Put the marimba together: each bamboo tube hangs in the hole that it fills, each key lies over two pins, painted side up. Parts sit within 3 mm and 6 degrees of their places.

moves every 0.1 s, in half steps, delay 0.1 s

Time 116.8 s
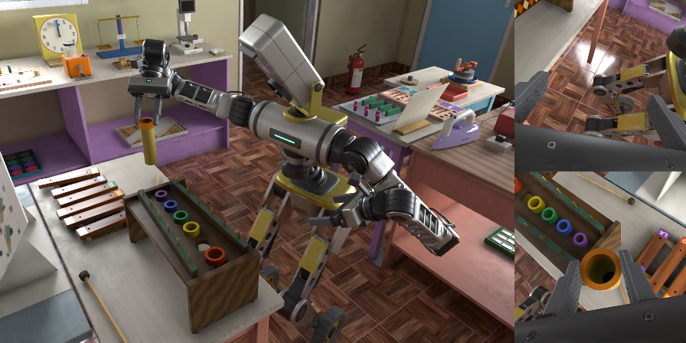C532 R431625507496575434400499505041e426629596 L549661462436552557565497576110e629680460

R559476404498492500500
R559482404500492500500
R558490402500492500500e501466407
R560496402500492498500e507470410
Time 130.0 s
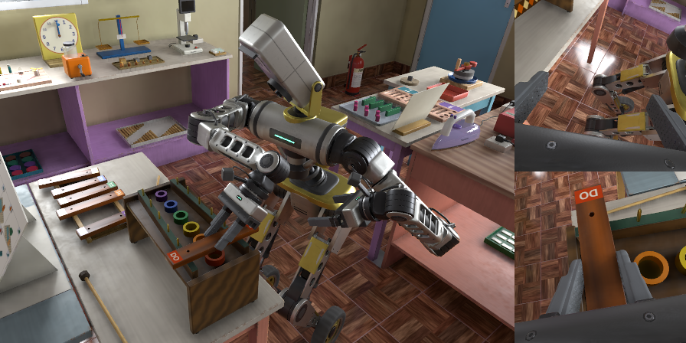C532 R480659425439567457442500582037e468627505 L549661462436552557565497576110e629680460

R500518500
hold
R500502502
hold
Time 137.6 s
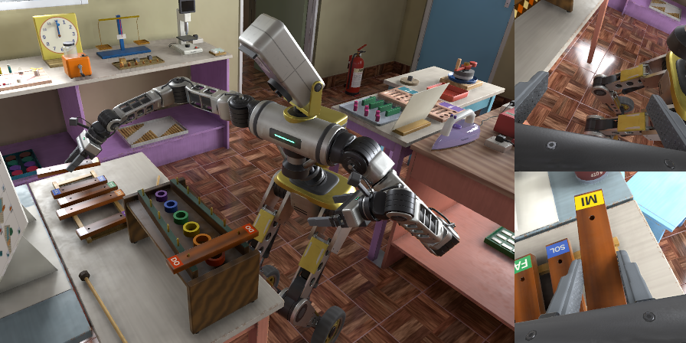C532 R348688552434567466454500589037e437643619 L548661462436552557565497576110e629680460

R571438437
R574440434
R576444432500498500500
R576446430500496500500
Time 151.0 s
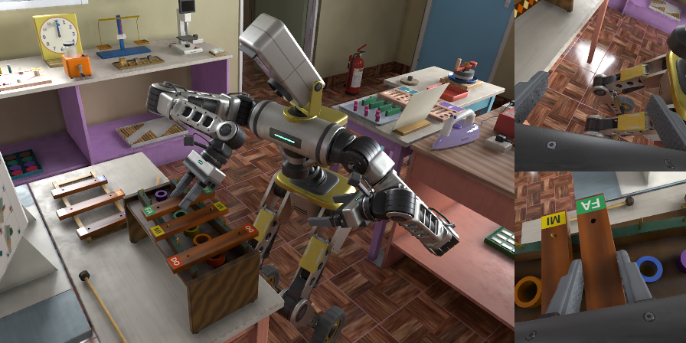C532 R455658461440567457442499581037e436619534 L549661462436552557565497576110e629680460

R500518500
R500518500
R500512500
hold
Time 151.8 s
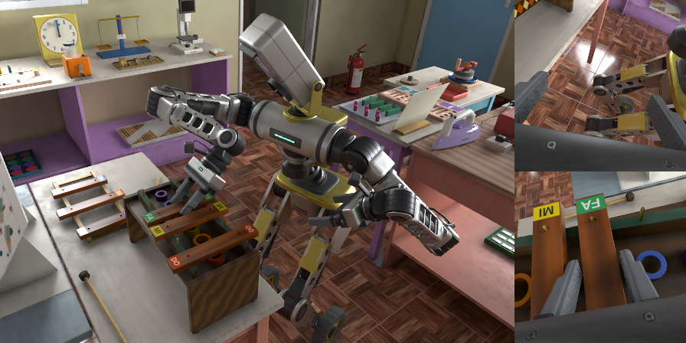C532 R455662461439567457442500582050e436620533 L549662462436552557565497576110e629680460

hold
hold
hold
R500480500
R495462505
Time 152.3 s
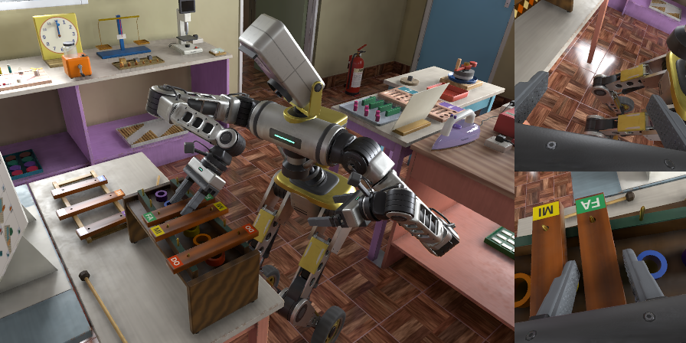C532 R455662461439567457442499581050e436619534 L549661462436552557565497576110e629680460

R469460526
R440472550
R421482564
R418490569
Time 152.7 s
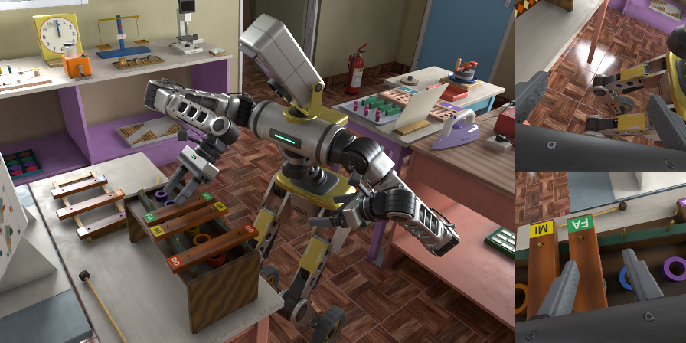C532 R447654468440567457442500581050e430618547 L549661462436552557565497576110e629681460

R416496571e465514607
R416498571e473518608
R416498571e481524607
R414500569e489530606
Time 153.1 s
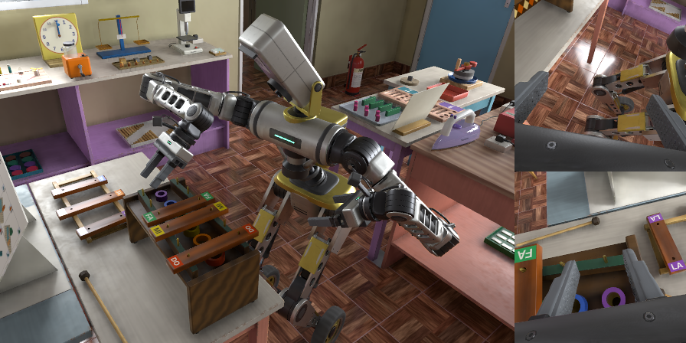C532 R429653483440567457442500581050e424622570 L549661462436552557565497576110e629680460

R414502571e499532603
R414504571500502500500e506532600
R416510571
R416516569
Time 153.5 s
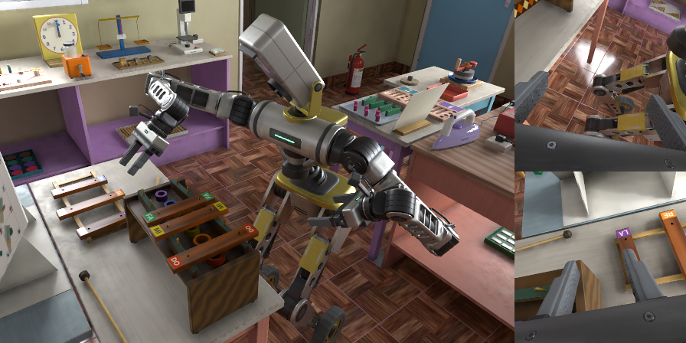C532 R410654498440567457442500582050e424629592 L549662462436552557565497576110e629681460

R418522569
R418526569
R420532566
R422538566
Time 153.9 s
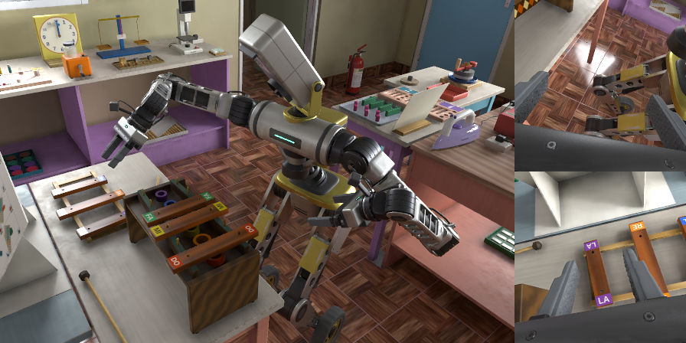C532 R393659512439567457442500582050e430637608 L549661462436552557565497576110e629681460

R423544564
R425548564
R427552561
R427556561
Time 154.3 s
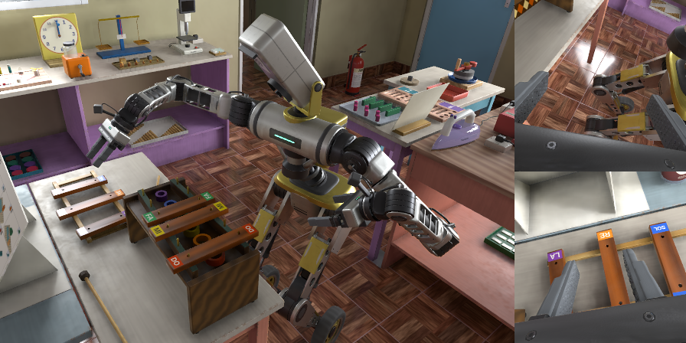C532 R376668526440567457442500582050e435642617 L549661462436552557565497576110e629681460

R431562559
R434566555
R440568550
R449568543
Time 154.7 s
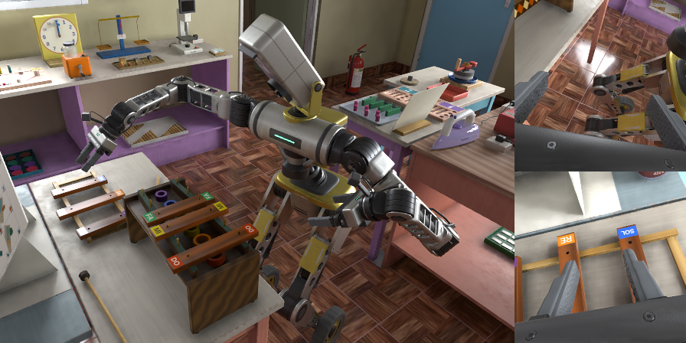C532 R362682538440567458442500582050e437643620 L549661462436552557565497576110e629681460

R465558530
R484544514
R495524505
hold
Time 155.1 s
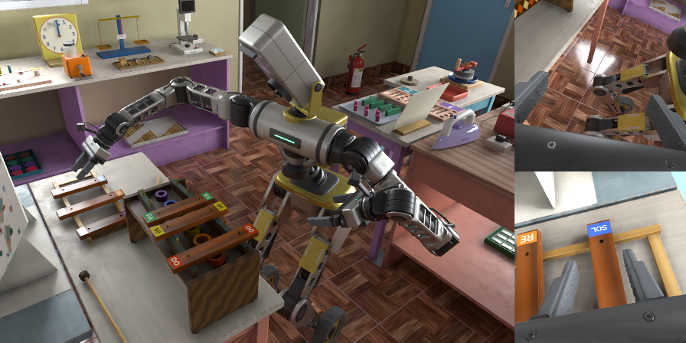C532 R355693543439567457442500582050e437644619 L549661462436552557565497576110e629681460

hold
hold
R500518498
R500536498
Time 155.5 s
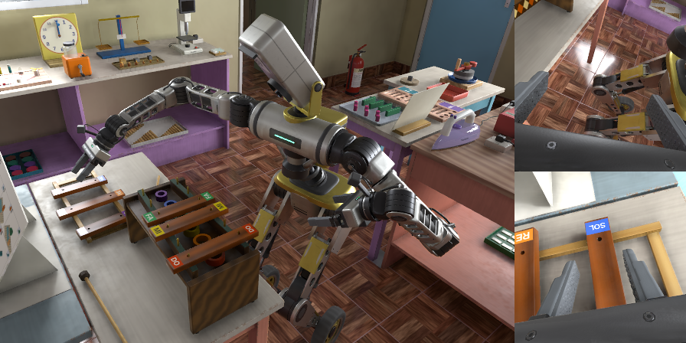C532 R355695543439567458443500582050e437644619 L549661462436552557565497576110e629680460

R500540500
R500534500
R500530500
R500526500
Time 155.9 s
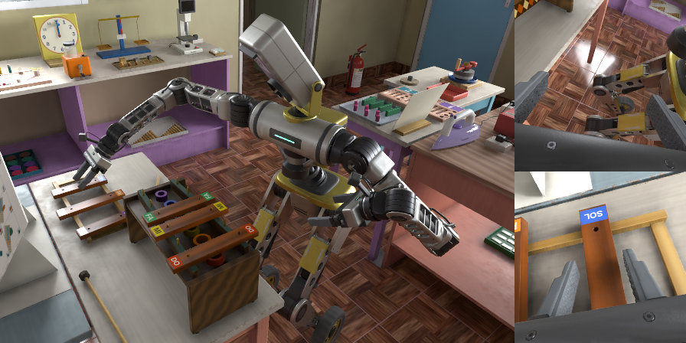C532 R355703543439567458443500582050e435644617 L549661462436552557565497576110e629680460

R500514502
R500504500
hold
R500500500
R500500500500500500460
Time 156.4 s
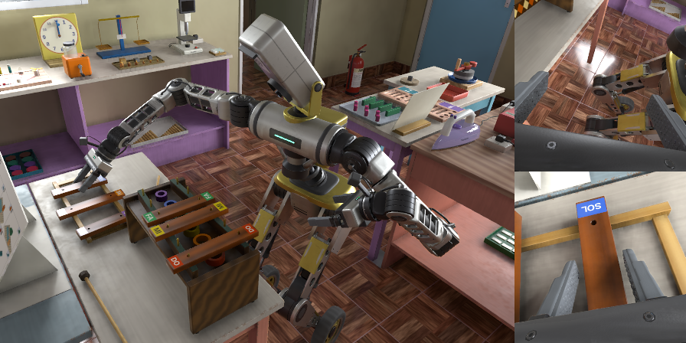C532 R355704543439567458443500582050e435644617 L549661462436552557565497576110e629680460

R500500500500500500460
R500500500500500500460
R500500500500500500490
R500498500500500500490
R500484500500500500490
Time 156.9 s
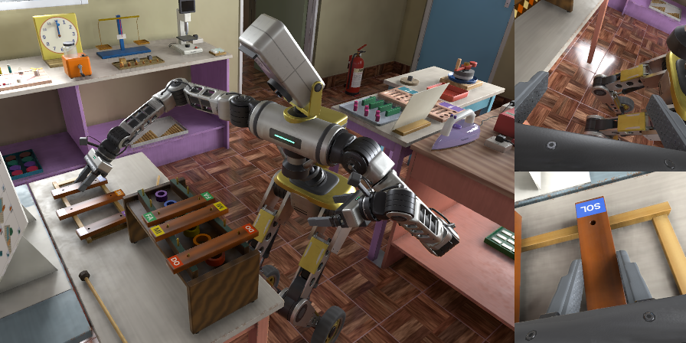C532 R355704543439567458443500582036e435644617 L549661462436552557565497576110e629680460

R500466500
R507444495
R517428488
R535422473
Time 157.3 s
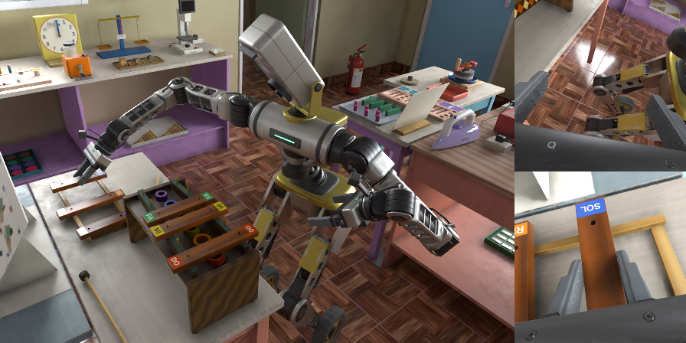C532 R357694542439567458443500582036e437643619 L548661462436552557565497576110e629680460

R551422459
R562426450
R564428448
R568432445
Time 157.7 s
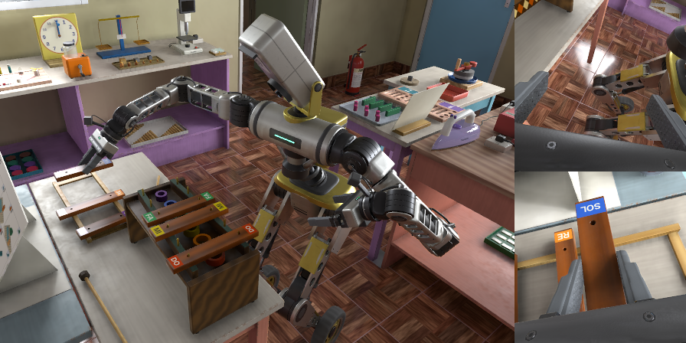C532 R369678533439567458443500582036e437643619 L549661462436552557565497576110e629680460

R570436445
R572440445
R573444443
R575448440
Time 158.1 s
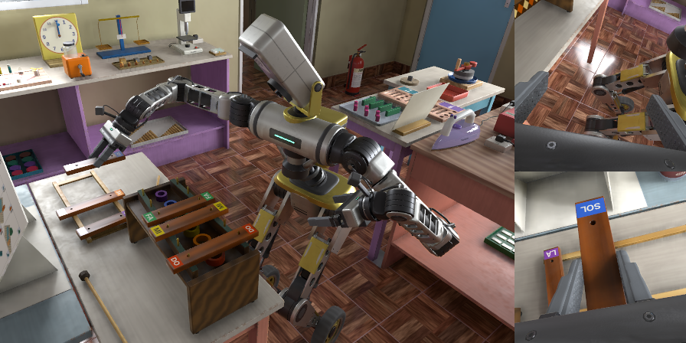C532 R385665521439567458443500582036e433641614 L549661462436552557565497576110e629680460

R575450438e471476447
R577454438
R579460438
R583468435500500500500
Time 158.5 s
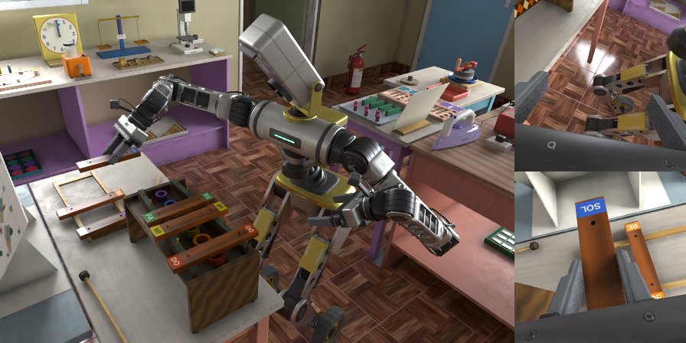C532 R401655508439567458443500582036e426636601 L549661462436552557565497576110e629680460

R582470433
R584474433e483460409
R585478435
R585484435
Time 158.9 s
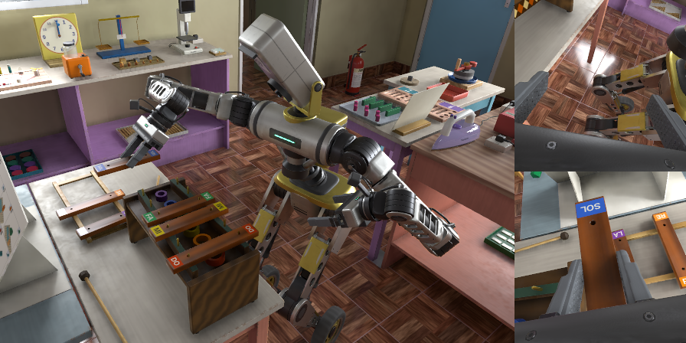C532 R419649494439567458443499582036e423628581 L549661462436552557565497576110e629680460

R584490433
R584496431
R584500433e523470394
R581510438
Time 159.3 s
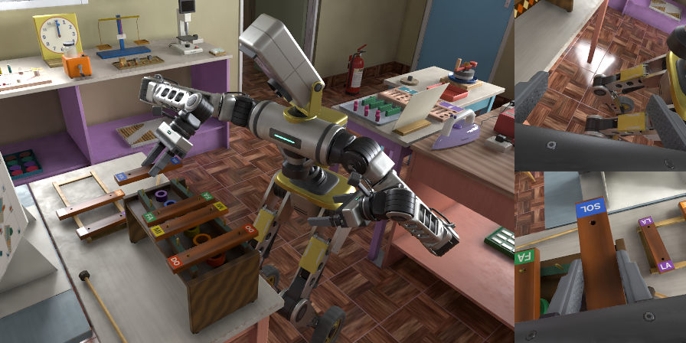C532 R437648480439567458443500582036e425622558 L548661462436552557565497576110e629680460

R570518445e532478417
R544528464e521482455
R517530488e508492485
R502522500
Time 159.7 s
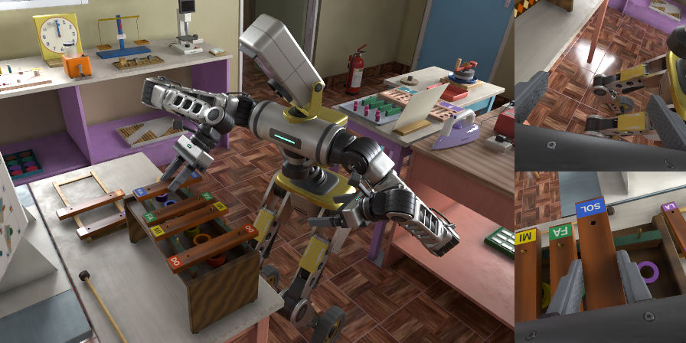C532 R447653472439567458443500582036e430618546 L549661462436552557565497576110e629680460

hold
hold
hold
R500504500
R498512502500498498500
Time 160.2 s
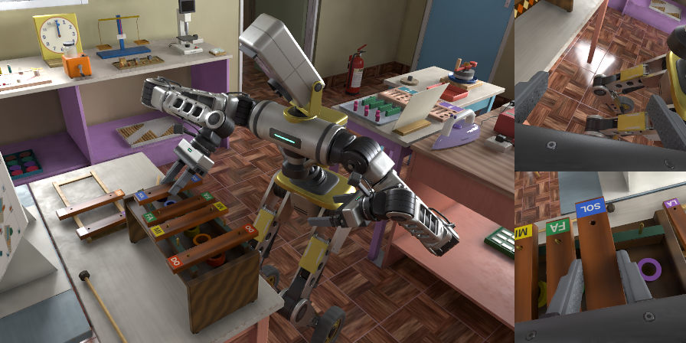C532 R447655472439567458443500582036e430619546 L549661462436552557565497576110e629680460

R498516502
R498516502
R500516500
R500518500
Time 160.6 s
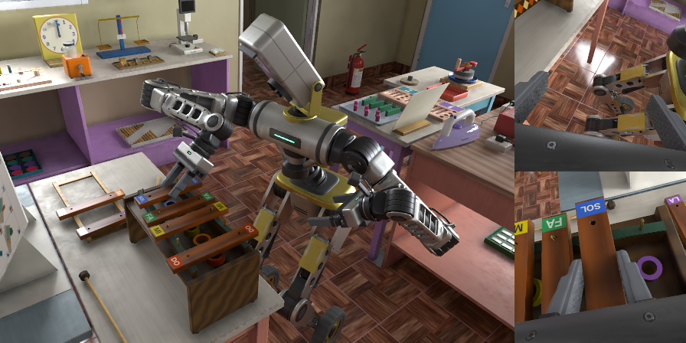C532 R447658472440568457442500581036e429621547 L549661462436552557565497576110e629680460

R500518500
R500518500
hold
hold
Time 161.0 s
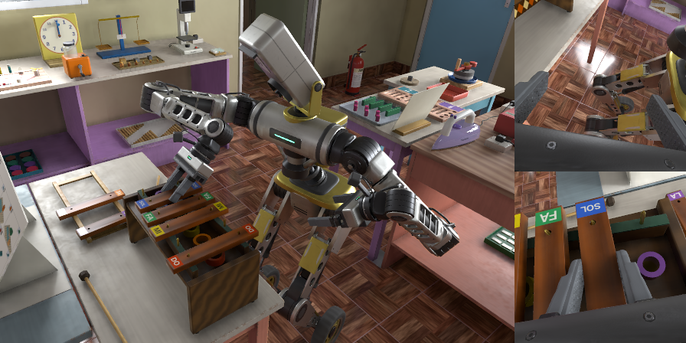C532 R447662472440568457442500582037e429622546 L549661462436552557565497576110e629680460

R500500500502500500500
hold
R500500500500500500513
hold
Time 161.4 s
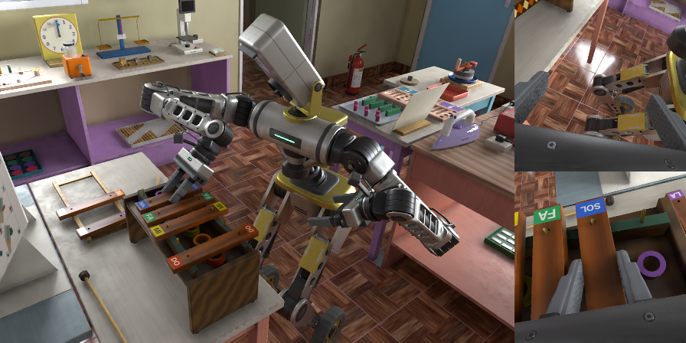C532 R447662472440568458442500582036e429622546 L549661462436552557565497576110e629680460

hold
hold
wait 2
R500482500
R496464502
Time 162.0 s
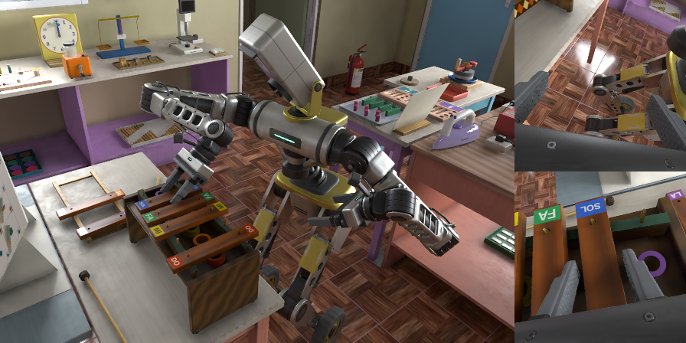C532 R447662472440568458442500582049e429622546 L549661462436552557565497576110e629680460

R473452511
R444454521500498500500
R421466530
R410482535500498500500e479510587
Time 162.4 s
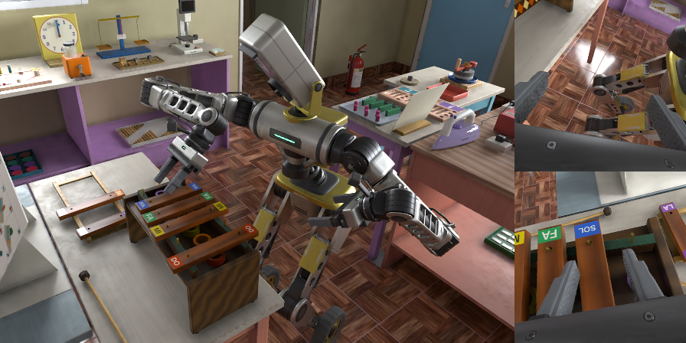C532 R439652475440568457441500581049e426620557 L549661462436552557565497576110e629680460

R406494538500496500500
R406504538
R406516538500498502500
R408526538500498502500
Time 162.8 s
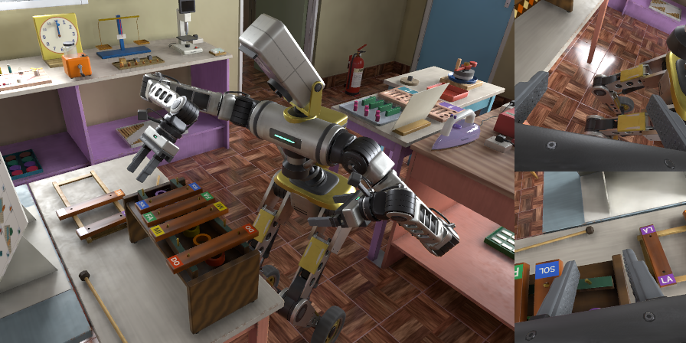C532 R419651483441568456440500580049e423626575 L549661462436552557565497576110e629681460

R414540535500498500500
R421554532498498500500
R433570526498498500500
R442582523500498500500e505526538
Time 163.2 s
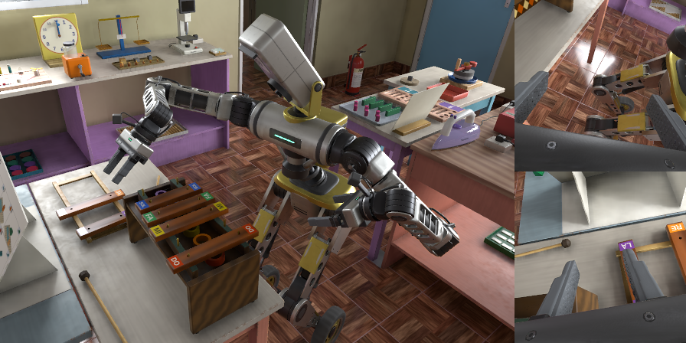C532 R401661490442567454438500579049e423634587 L549661462436552557565497576110e629681460

R456590518
R469594512500498502500
R481596508
R489588505500498500500
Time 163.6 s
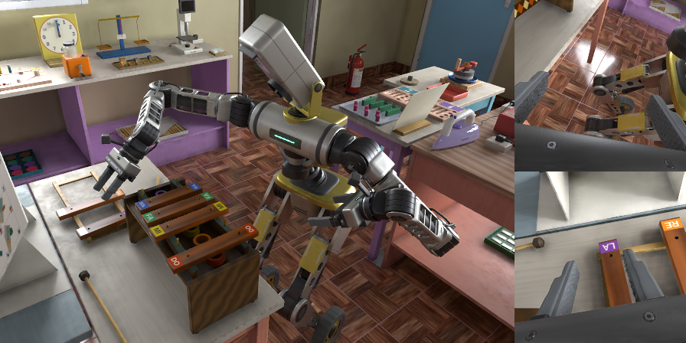C532 R393681494442567454437499578049e423640591 L549661462436552557565497576110e629681460

R494568503
R498546502
R500522500
hold
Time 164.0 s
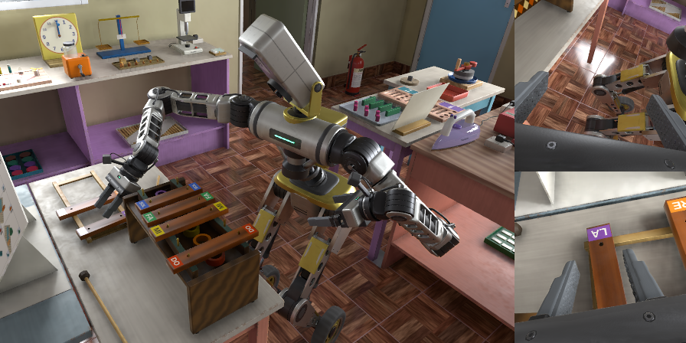C532 R392694494443567453437500577049e423644591 L549661462436552557565497576110e629681460

hold
R502500500
R502504500
R500518500
R500534502498500500500
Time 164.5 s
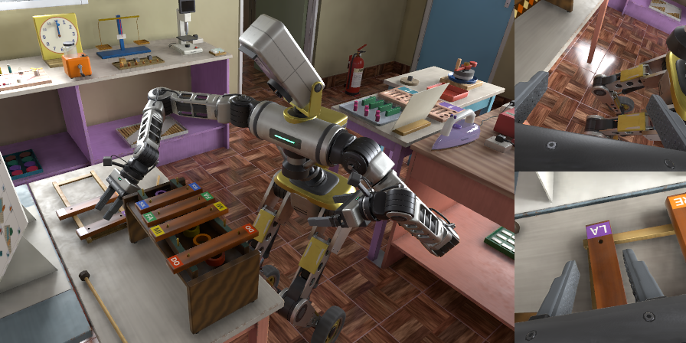C532 R392694494442567453437500577049e423644591 L549661462436552557565497576110e629681460

R500538502
R500534502
R500530500
R500526500e499502492
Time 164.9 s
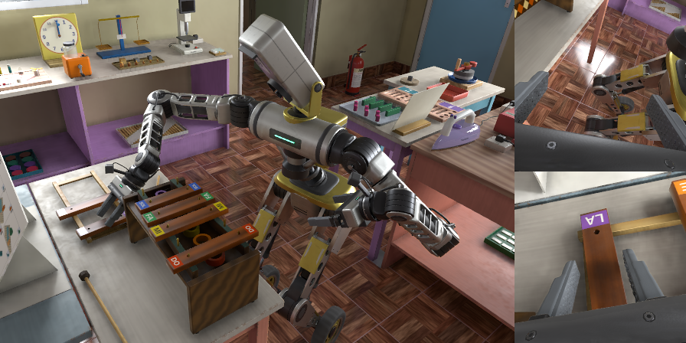C532 R392702495442567453437500577049e423647590 L549661462436552557565497576110e629681460

R500514500
hold
hold
hold
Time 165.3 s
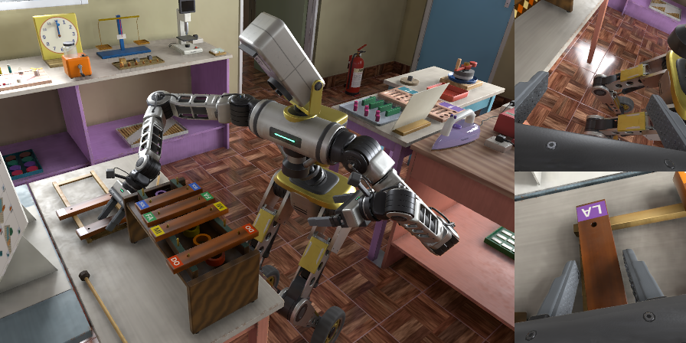C532 R392705495442567453437500577049e423647589 L549662462436552557565497576110e629680460

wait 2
R500500500500500500460
R500500500500500500460
R500500500500500500463
hold
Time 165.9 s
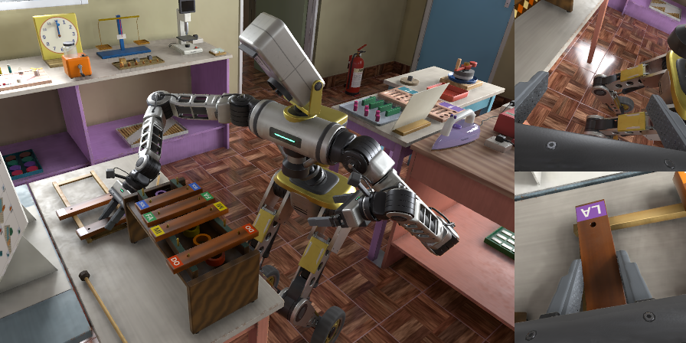C532 R392705494442567453437500577037e423647589 L549661462436552557565497576110e629680460

R500492500
R500474500
R502450498
R506430497
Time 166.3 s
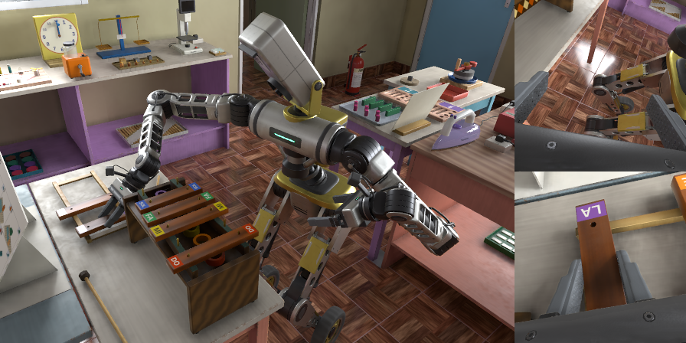C532 R392699494442567453437500577037e423645590 L548661462436552557565497576110e629680460

R516412496
R528400495500502500500
R535394492e499464492 Le500500498
R541394489500502500500e498462486
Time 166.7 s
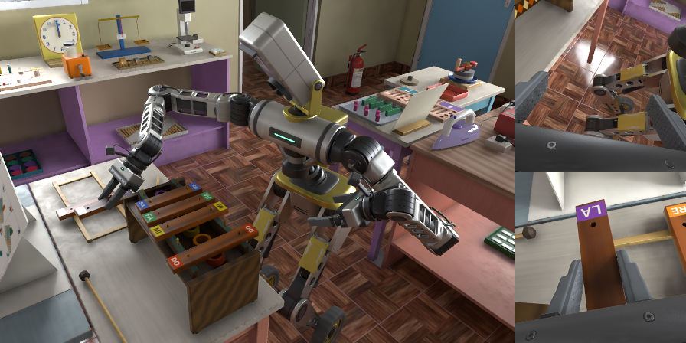C532 R397679493442567453437500578037e423639591 L549662462436552557565497576110e629680460

R547396488500502500500e499460476
R553402487500502500500
R563408486500504500500
R574420483
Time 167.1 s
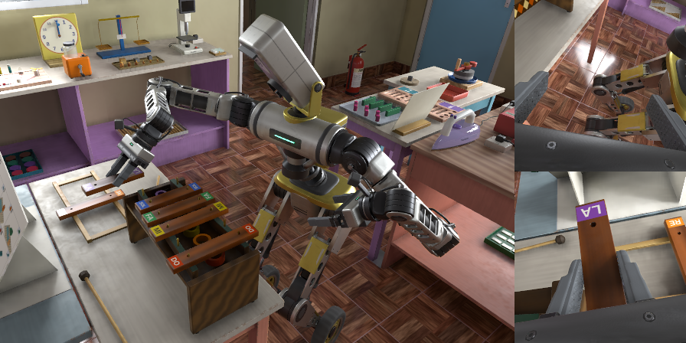C532 R408658491441567454439500579037e423631585 L548661462436552557565497576110e629680460

R588440479500504500500
R598466476e506456431
R602488475500504500500
R598502478
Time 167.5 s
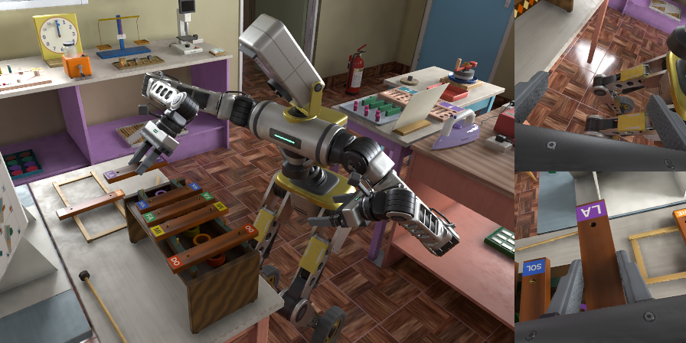C532 R428649486440567456441500581037e424622571 L549661462436552557565497576110e629680460

R576516482500502500500
R541528491
R514528498
hold
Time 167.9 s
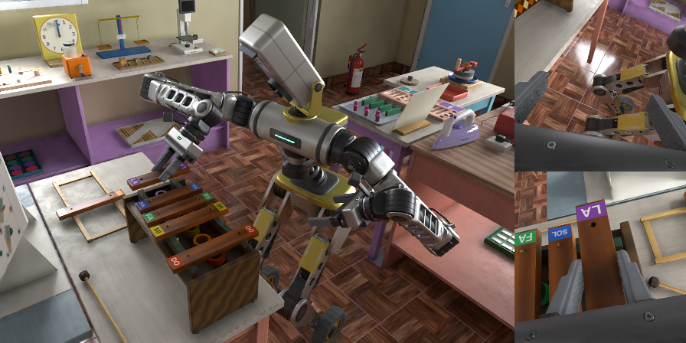C532 R439654484439567457442500581037e425621562 L549661462436552557565497576110e629680460

R500502500
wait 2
R500506498
R498514498502502500500
R498518498
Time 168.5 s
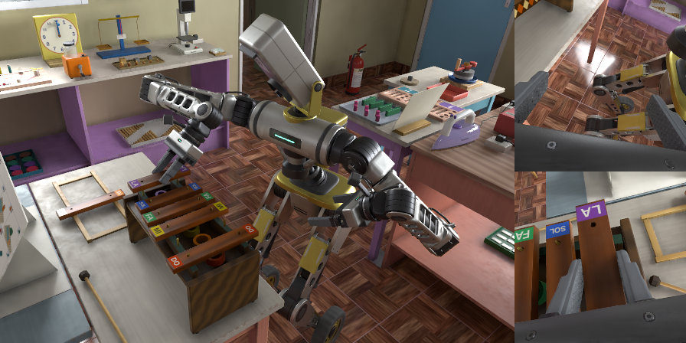C532 R439655484439567457442500581037e425622561 L549661462436552557565497576110e629680460

R500518500
R500518500
R500520498
R500518500
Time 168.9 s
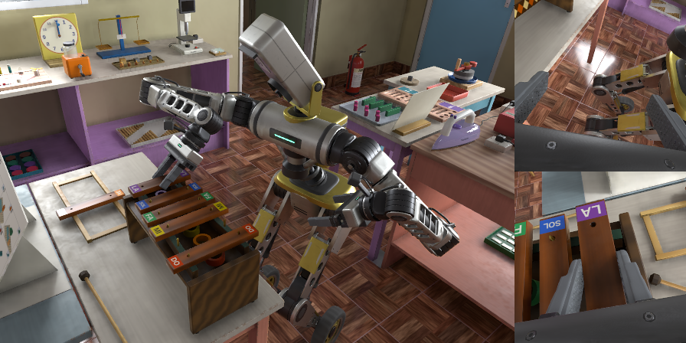C532 R439659484439567458443499582037e424624561 L549661462436552557565497576110e629680460

R500520500
hold
R500504500
hold
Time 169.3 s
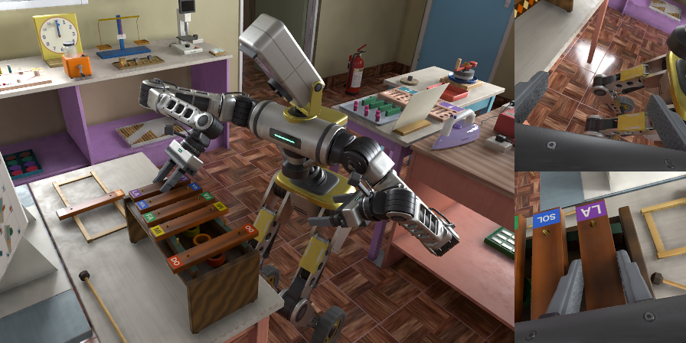C532 R439662484439567457443500582037e424625561 L549661462436552557565497576110e629680460

hold
R500504500502500500512
hold
hold
hold
